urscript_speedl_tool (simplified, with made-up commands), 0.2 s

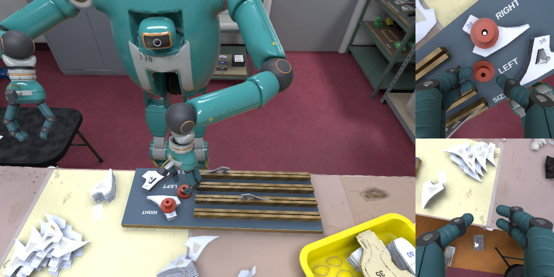R -496 529 500, -2 84 -54, -97 -14 -18, 33, tips 0 -26 145, 12 25 146, -12 25 147. L -81 641 410, -6 99 -8, -78 0 63, 33, tips 0 26 145, 12 -25 146, -12 -25 146. Base. Camera 716, -1 74 67, 100 1 0

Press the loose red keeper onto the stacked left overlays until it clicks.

right: speedl(in_tool([0.000, 0.000, 0.000, 0.00, 0.00, 0.00]), a=5)
right: rq_move(187)
right: set_thumb([0.000, 0.000, 0.000])
right: set_index([0.000, 0.000, 0.000])
right: set_middle([0.000, 0.000, 0.000])
left: speedl(in_tool([-0.014, -0.002, 0.015, 0.01, 0.02, 0.04]), a=5)
left: rq_move(188)
left: set_thumb([0.000, 0.000, 0.000])
left: set_index([0.000, 0.000, 0.000])
left: set_middle([0.000, 0.000, 0.000])
set_base([0.000, 0.000, 0.00])
